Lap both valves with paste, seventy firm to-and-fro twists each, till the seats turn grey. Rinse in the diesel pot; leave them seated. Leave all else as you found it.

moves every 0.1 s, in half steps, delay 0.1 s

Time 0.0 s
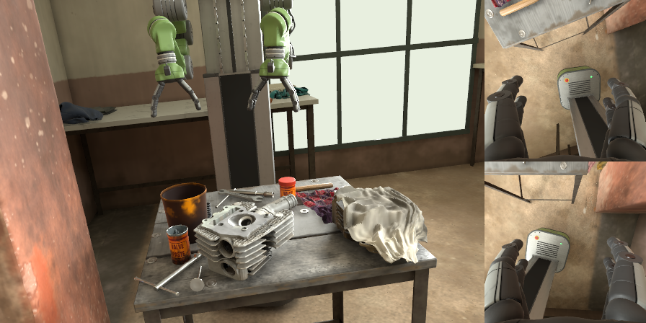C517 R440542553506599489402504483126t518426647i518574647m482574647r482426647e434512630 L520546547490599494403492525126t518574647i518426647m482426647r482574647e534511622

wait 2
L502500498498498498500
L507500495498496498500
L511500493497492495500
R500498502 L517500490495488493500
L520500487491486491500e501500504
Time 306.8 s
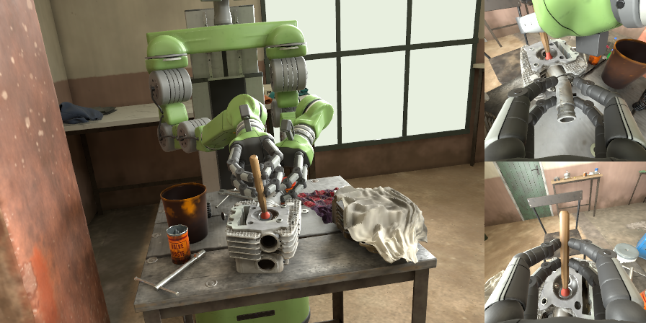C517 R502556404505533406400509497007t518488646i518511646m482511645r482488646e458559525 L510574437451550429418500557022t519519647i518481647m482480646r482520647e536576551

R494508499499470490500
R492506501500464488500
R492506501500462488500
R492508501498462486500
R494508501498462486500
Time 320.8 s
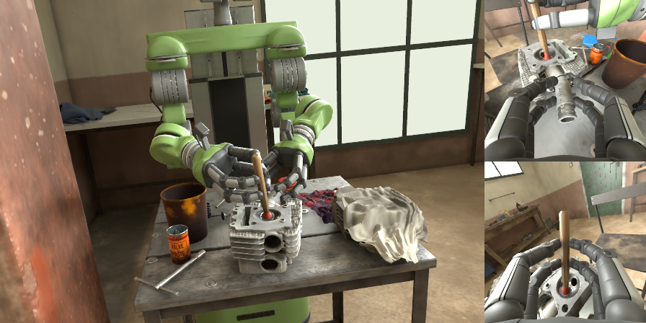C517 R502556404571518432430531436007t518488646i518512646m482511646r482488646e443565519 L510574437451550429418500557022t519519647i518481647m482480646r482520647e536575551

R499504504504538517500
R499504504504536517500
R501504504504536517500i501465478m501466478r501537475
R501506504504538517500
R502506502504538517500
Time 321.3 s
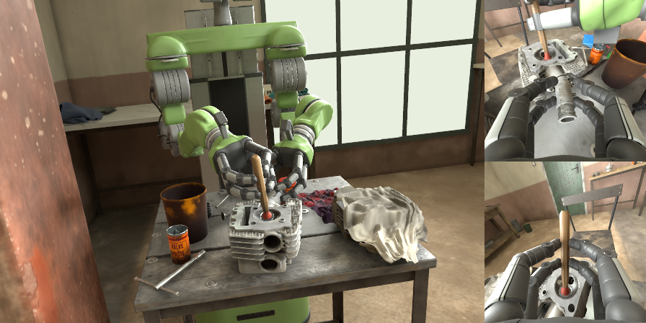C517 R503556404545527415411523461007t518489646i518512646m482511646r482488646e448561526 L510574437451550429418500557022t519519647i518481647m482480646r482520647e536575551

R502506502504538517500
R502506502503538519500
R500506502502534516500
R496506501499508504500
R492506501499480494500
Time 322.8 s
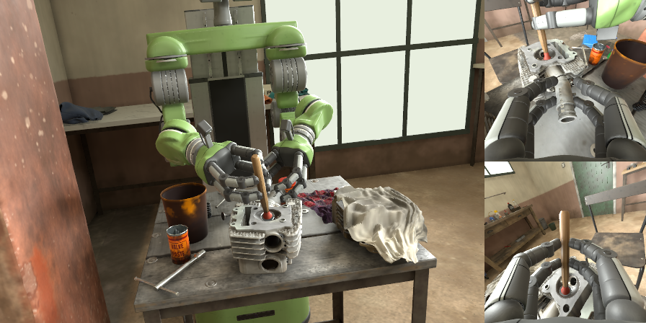C517 R502556404571518432430532436007t518488646i518511646m482511646r482488645e444564521 L510574437451550429418500557022t519519647i518481647m482480646r482520647e536575551

R494506499498460488500
R494506501500466488500
R495506503502492498500
R497504506503520510500
R501504510504532517500
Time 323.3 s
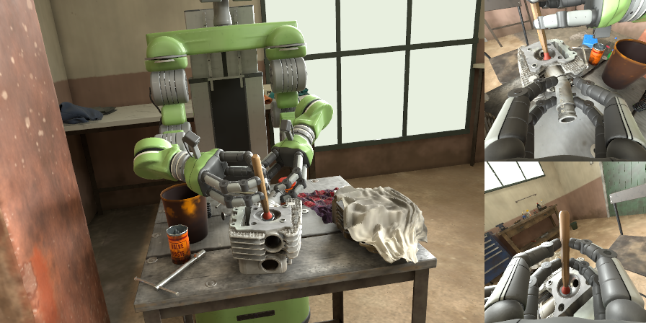C517 R502556403584511447447536423007t518488646i518512646m482511646r482488645e441565511 L510574437451551429418500557022t519519647i518481647m482480646r482520647e536575551

R501504508504536517500
R501504506504536517500
R501504504504536517500
R501504504504538517500 Lm500534485
R501504504504538517500
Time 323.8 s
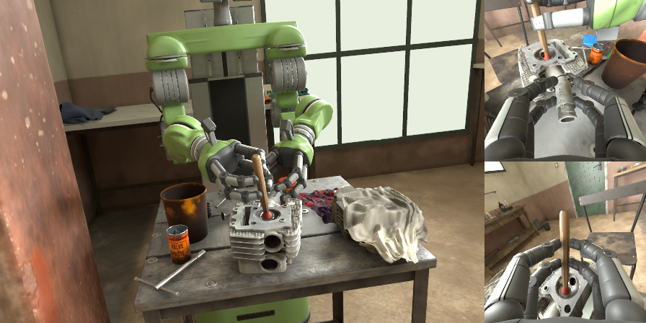C517 R502556404560522423420528446007t518489646i518512646m482511646r482488645e445563523 L510574437451550429418500557022t519519647i518481647m482480646r482520647e536575551

R501504504504536517500
R502506502504536517500
R502506502504538517500
R502506502504538517500
R502506502503538519500
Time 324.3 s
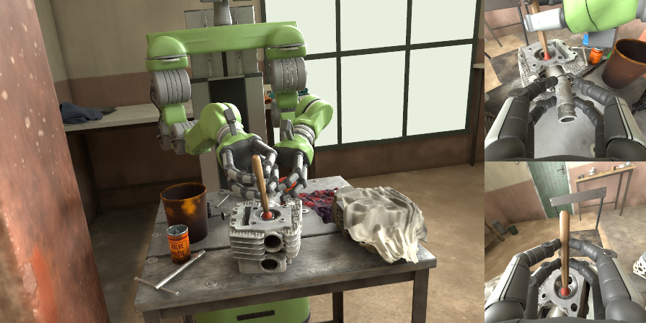C517 R503556404527531409404517477007t518488646i518512646m482511646r482488645e451560527 L510574437451551429418500557022t519519647i518481647m482480646r482520647e536575551

R500506502504536517500
R498504502501524510500
hold
hold
hold
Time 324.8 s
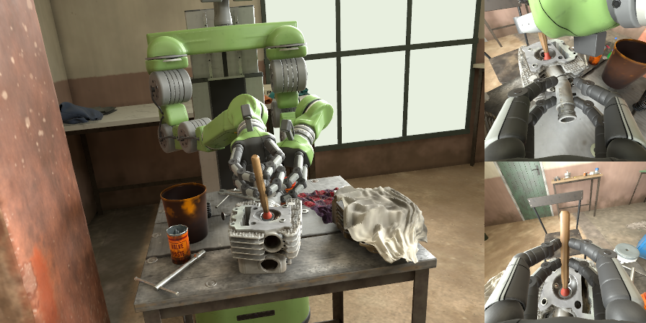C517 R503556404506533406400509497007t518488646i518512646m482511645r482488645e458559524 L510574437451550429418500557022t519519647i518481647m482480646r482520647e536575551

R494506501501486496500
R492508501499470490500
R490506501500462488500
R490506501500462488500
R492506501498462486500
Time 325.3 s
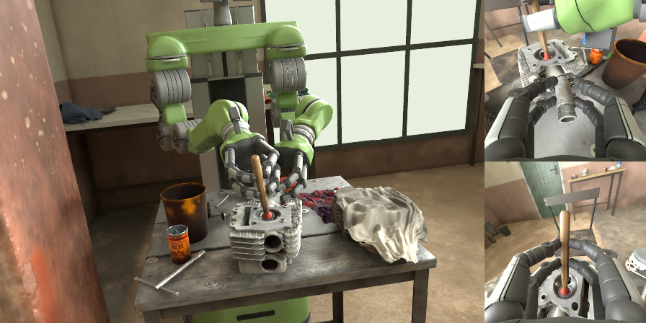C517 R503556404528531409404517477007t518489646i518512646m482511645r482488645e453560526 L510574437451550429418500557022t519519647i518481647m482480646r482520647e536575551

R492508501498462486500
R492506501498462488500
R492506501498462488500
R492506501498462486500
R492506501498460486500
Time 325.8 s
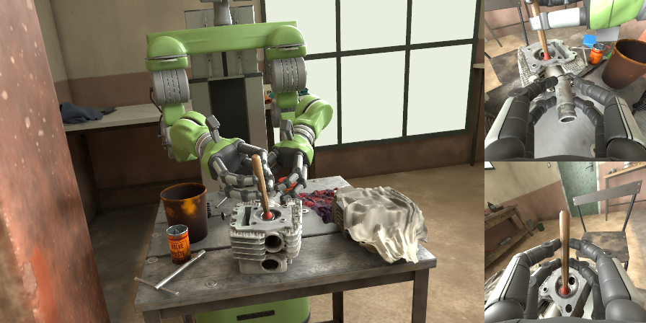C517 R502556404560523423421528446007t518488646i518512646m482511646r482488645e446563524 L510574437451550429418500557022t519519647i518481647m482480646r482520647e536575551

R492506501498460488500
R494506499500462488500
R494506499500462486500
R492506501500466488500
R495504503500490500500
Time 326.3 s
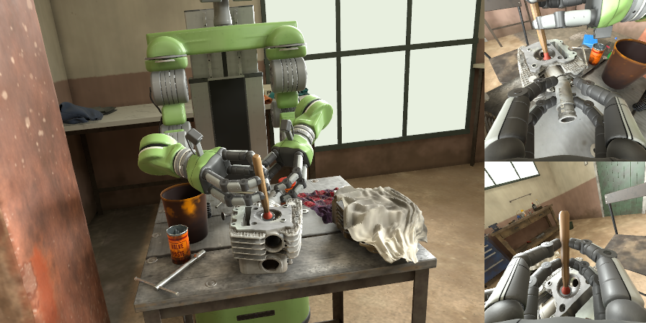C517 R502556404585511448448536423007t518488646i518511646m482511646r482488645e442565513 L510574437451550429418500557022t519519647i518481647m482480646r482520647e536575551

R499504508503518510500
R501504510504534515500
R501504508504536517500 Lm500534484
R501504506504536517500
R501504504504536517500
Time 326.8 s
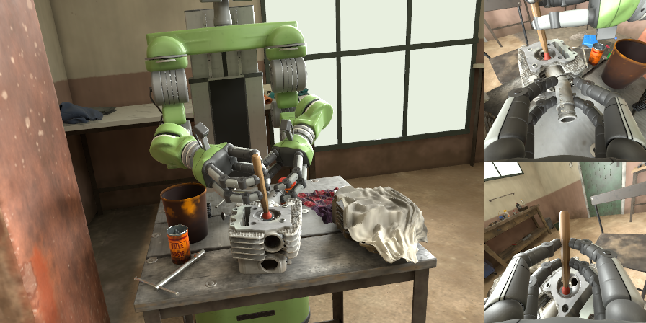C517 R502556404571518432430531436007t518488646i518512646m482511646r482488645e443565519 L510574437451550429418500557022t519519647i518481647m482480646r482520647e536575551

R501504504504538517500
R501504504504538517500
R501504504504538517500
R502504502504538517500
R500506502504538517500
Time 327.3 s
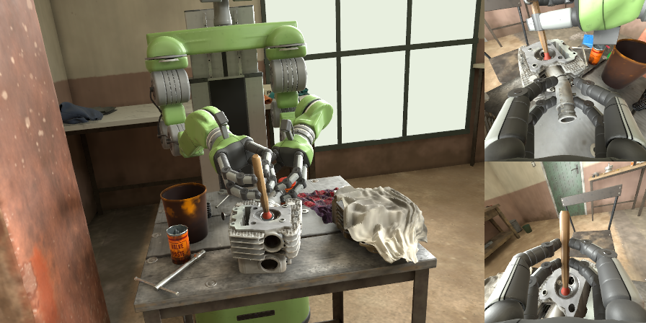C517 R503556404541528413409522464007t518488646i518512646m482511646r482488645e448561527 L510574437451550429418500557022t519519647i518481647m482480646r482520647e536575551

R500506502504538517500
R502506502504538517500
R502504502502534514500
R498506502501508506500
R492506501501480494500
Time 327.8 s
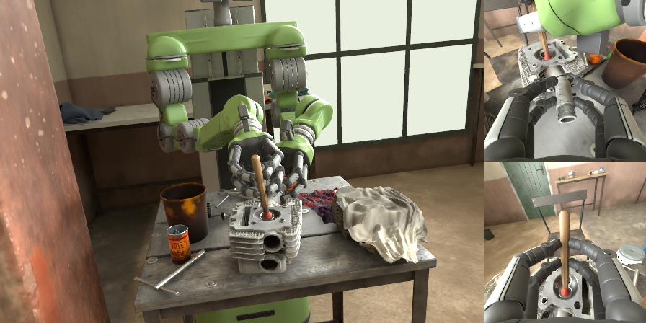C517 R503556404510533406401511493007t518488646i518512646m482511645r482488645e457559525 L510574437451550429418500557022t519519647i518481647m482480646r482520647e536575551

R490506501500466488500
R490506501498462488500
R492506501498462486500
R492506501498462486500t500524487
R492506501498462488500
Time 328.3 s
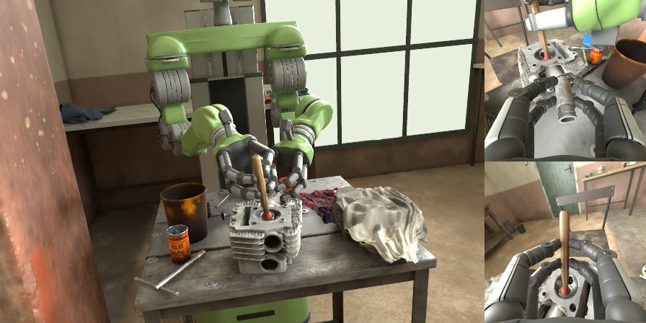C517 R503556404542528414410522464007t518488646i518512646m482511646r482488645e450561527 L510574437451550429418500557022t519519647i518481647m482480646r482520647e536575551

R492506501498462488500
R492506501498462486500
R492506501498462486500
R492506499500462488500
R492506499500460488500
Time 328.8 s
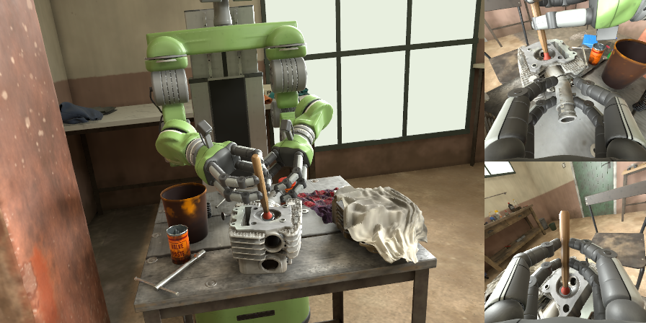C517 R502556404571518432430532436007t518488646i518511646m482511646r482488645e444564521 L510574437451550429418500557022t519519647i518481647m482480646r482520647e536575551

R494506501498460486500
R494506501498466488500
R495504503500492498500
R497504506503520510500
R501502510504532517500
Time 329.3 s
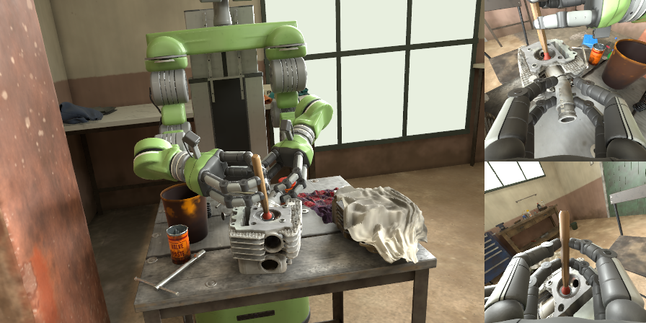C517 R502556403584511447447536423007t518488646i518511646m482511646r482488645e441565511 L510574437451551429418500557022t519519647i518481647m482480646r482520647e536575551

R501504508506536517500
R501504506504538517500
R501504504504538517500
R501504504504536517500
R501504504504536517500
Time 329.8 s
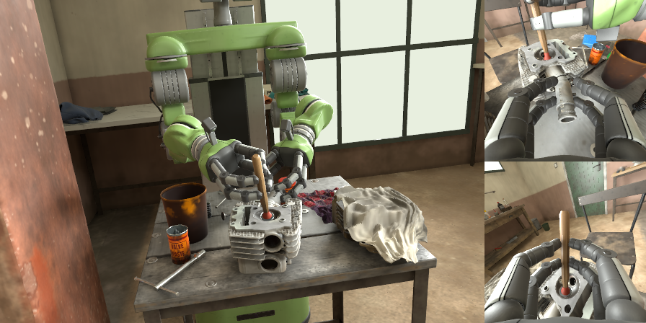C517 R503556404560523423420528446007t518488646i518512646m482511646r482488645e445563523 L510574437451550429418500557022t519519647i518481647m482480646r482520647e536575551

R501504504504538517500
R502504502504538517500
R500504502504538517500
R500504502504538517500
R502506502504538517500
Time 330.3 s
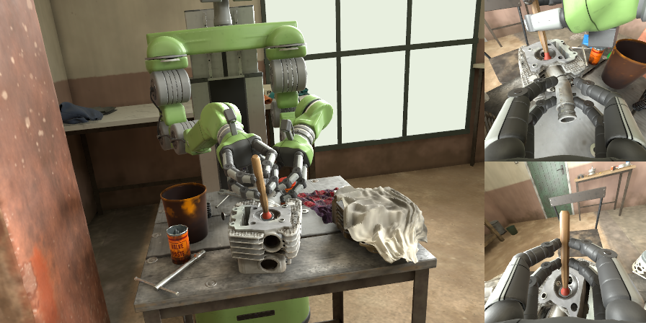C517 R503556404527531409404517477007t518488646i518512646m482511646r482488645e451560527 L510574437451550429418500557022t519519647i518481647m482480646r482520647e536575551

R502504502502536516500
R500504502501522510500
hold
hold
R494506501501486496500
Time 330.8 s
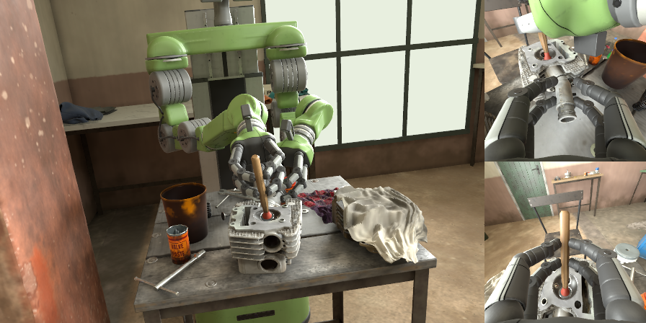C517 R503556404506533406400509497007t518488646i518512646m482511645r482488645e458559524 L510574437451550429418500557022t519519647i518481647m482480646r482520647e536575551

R492506501499470490500
R490506501498464488500 Lm500534485
R490506501498462488500
R492506501500462486500
R492506501500462486500
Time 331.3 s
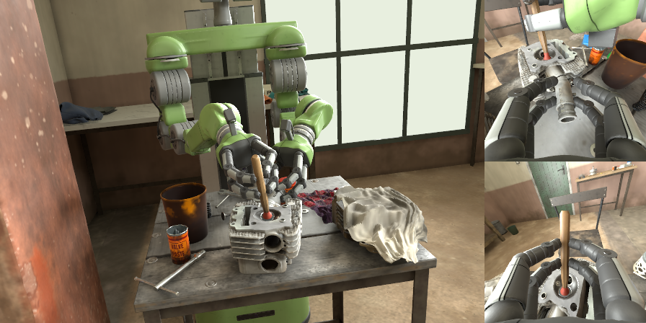C517 R503556404535530411407519470007t518488646i518512646m482511645r482488645e451560527 L510574437451550429418500557022t519519647i518481647m482480646r482520647e536575551

R492506501498462488500
R492506501498462488500
R492506501498462486500
R492506501498462486500
R492506501498460486500
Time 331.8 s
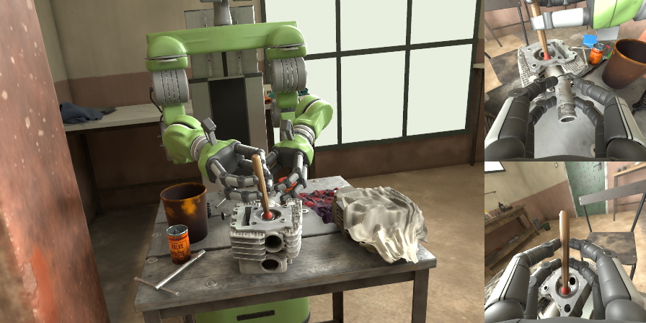C517 R502556404566520427425530441007t518488646i518511646m482511646r482488645e445563523 L510574437451550429418500557022t519519647i518481647m482480646r482520647e536575551

R492506499500460486500
R494506499500462488500
R494506501497466490500
R495504505500492498500
R497504506503520510500
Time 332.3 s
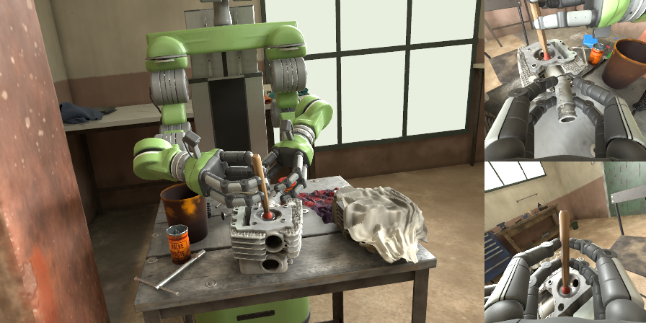C517 R502556403586510450451536421007t518488646i518512646m482511646r482488645e441564510 L510574437451550429418500557022t519519647i518481647m482480646r482520647e536575551

R501502508504532517500
R501504508504536517500
R501504506504536517500
R501504506504536517500
R501504504504538517500
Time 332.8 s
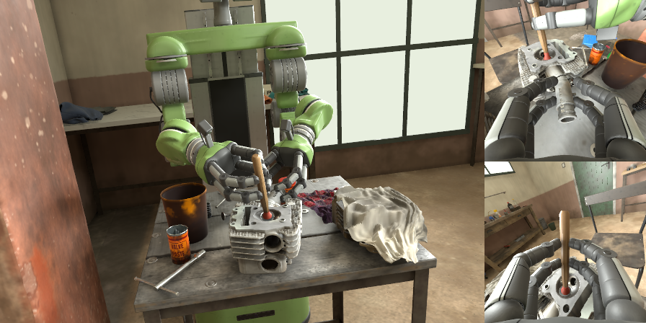C517 R502556404566521427425529441007t518488646i518512646m482511646r482488645e444564521 L510574437451550429418500557022t519519647i518481647m482480646r482520647e536575551

R501504504504538517500
R501504504504536517500
R502504502504536517500
R502504502504538517500
R502504502504538517500
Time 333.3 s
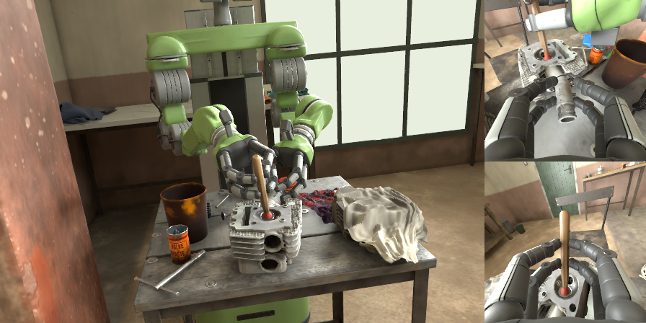C517 R503556404534530411406519470007t518488646i518512646m482511645r482488645e450561527 L510574437451550429418500557022t519519647i518481647m482480646r482520647e536575551

R502506502504538517500
R500504502502534514500 Lm500534484
R496506501501508504500
R492506501499480494500
R490506501498466488500
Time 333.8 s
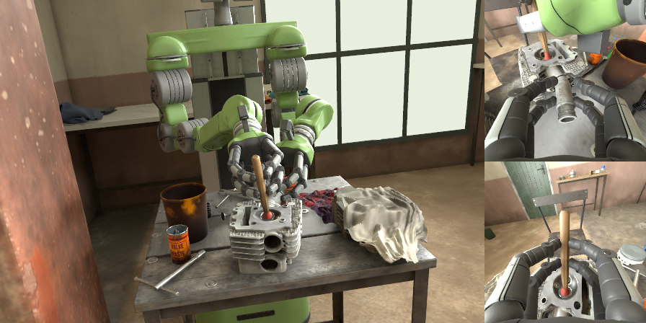C517 R503556404511533406401511492007t518488646i518512646m482511645r482488645e457559525 L510574437451550429418500557022t519519647i518481647m482480646r482520647e536575551

R490506501498462488500
R492506501500462488500
R492506501500462486500
R492506501498462486500
R492506501498462488500
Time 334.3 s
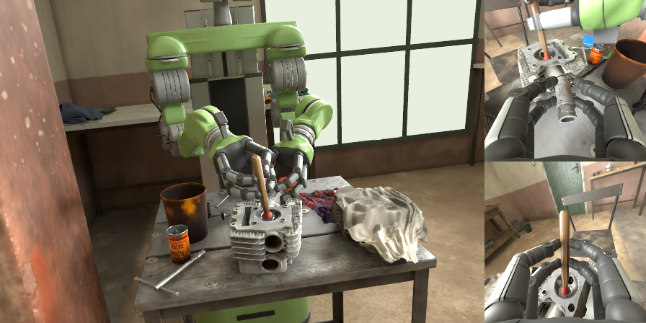C517 R503556404548527416413524458007t518488646i518512646m482511645r482488645e448561526 L510574437451550429418500557022t519519647i518481647m482480646r482520647e536575551

R492506501498462488500
R492506501498462486500
R492506501498460486500
R492506501498460486500
R494506501500462488500
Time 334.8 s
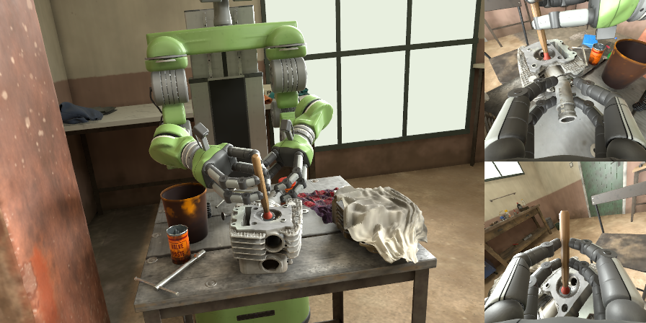C517 R502556404576516437436533430007t518488646i518511646m482511646r482488645e443565518 L510574437451550429418500557022t519519647i518481647m482480646r482520647e536575551

R494506501499466490500
R495504503500492498500
R497504506503520510500
R501502508504532517500
R501504508504536517500
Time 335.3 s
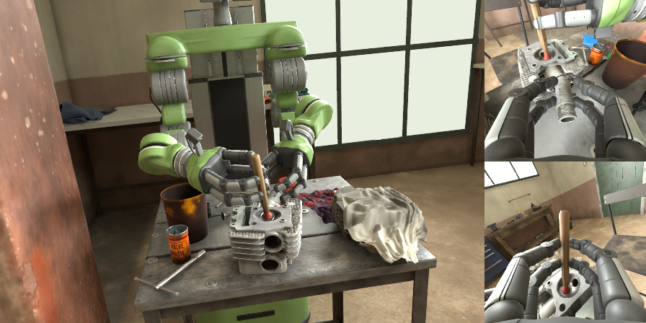C517 R502556404580514442441534427007t518488646i518511646m482511646r482488645e442565514 L510574437451550429418500557022t519519647i518481647m482480646r482520647e536575551

R501504506504536517500
R501504504506536517500
R501504504504538517500
R501504504504538517500
R501504504504536517500
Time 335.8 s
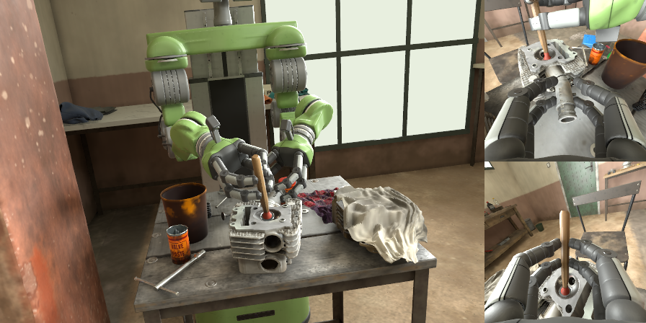C517 R503556404554525419416526452007t518488646i518512646m482511646r482488645e446562525 L510574437451550429418500557022t519519647i518481647m482480646r482520647e536575551

R501504504504536517500 Lm500534485
R502504502504538517500
R502506502504538517500
R500506502502538516500
R500504502502536516500
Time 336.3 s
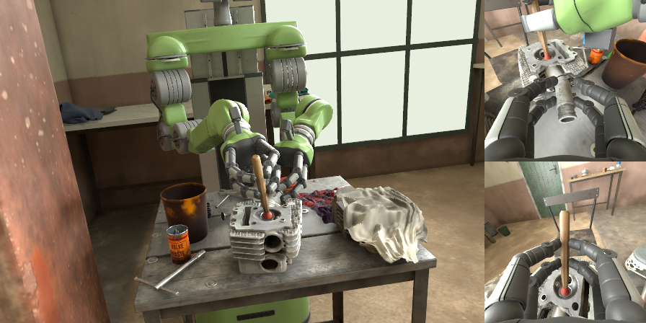C517 R503556404520532407402514484007t518488646i518512646m482511645r482488645e453560526 L510574437451550429418500557022t519519647i518481647m482480646r482520647e536575551

R498504502502524512500
hold
hold
R494506501501484496500
R492506501499470490500
